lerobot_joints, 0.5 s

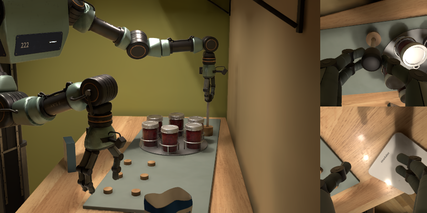R joints 28 7 83 7 -110 101, 552 -283 159, -1 0 -100, -21 -98 0, 78, tips 0 -48 145, 12 47 147, -12 47 146. L joints 41 46 44 33 -94 65, 502 649 193, 0 0 -100, 11 -99 0, 23, tips 0 19 145, 12 -22 146, -12 -21 146. Torso joints 932. Base. Camera 1126 -1121 587, -43 87 -23, 90 44 -1
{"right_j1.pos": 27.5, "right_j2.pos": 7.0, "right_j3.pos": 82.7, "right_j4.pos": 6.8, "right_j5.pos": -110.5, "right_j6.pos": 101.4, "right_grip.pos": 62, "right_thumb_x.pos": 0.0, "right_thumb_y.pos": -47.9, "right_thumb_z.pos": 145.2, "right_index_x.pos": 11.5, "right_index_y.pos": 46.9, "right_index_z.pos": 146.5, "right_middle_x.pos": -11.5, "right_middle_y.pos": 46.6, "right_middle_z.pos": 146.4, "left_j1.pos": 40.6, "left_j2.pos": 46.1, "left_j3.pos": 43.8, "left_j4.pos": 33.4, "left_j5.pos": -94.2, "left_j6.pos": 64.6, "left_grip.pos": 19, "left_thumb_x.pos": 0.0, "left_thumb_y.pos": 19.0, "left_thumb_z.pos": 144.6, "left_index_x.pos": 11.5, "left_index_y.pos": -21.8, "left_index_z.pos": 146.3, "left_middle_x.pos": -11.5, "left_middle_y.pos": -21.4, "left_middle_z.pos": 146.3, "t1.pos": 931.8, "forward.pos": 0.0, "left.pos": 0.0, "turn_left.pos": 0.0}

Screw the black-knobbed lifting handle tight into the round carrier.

{"right_j1.pos": 27.5, "right_j2.pos": 7.0, "right_j3.pos": 82.8, "right_j4.pos": 6.8, "right_j5.pos": -110.5, "right_j6.pos": 101.4, "right_grip.pos": 62, "right_thumb_x.pos": 0.0, "right_thumb_y.pos": -48.1, "right_thumb_z.pos": 145.2, "right_index_x.pos": 11.5, "right_index_y.pos": 47.4, "right_index_z.pos": 146.5, "right_middle_x.pos": -11.5, "right_middle_y.pos": 46.8, "right_middle_z.pos": 146.4, "left_j1.pos": 40.6, "left_j2.pos": 47.0, "left_j3.pos": 46.1, "left_j4.pos": 34.1, "left_j5.pos": -96.3, "left_j6.pos": 65.4, "left_grip.pos": 7, "left_thumb_x.pos": 0.0, "left_thumb_y.pos": -4.9, "left_thumb_z.pos": 132.5, "left_index_x.pos": 11.5, "left_index_y.pos": -1.3, "left_index_z.pos": 138.6, "left_middle_x.pos": -11.5, "left_middle_y.pos": -0.4, "left_middle_z.pos": 138.3, "t1.pos": 931.9, "forward.pos": 0.0, "left.pos": -0.1, "turn_left.pos": 0.0}
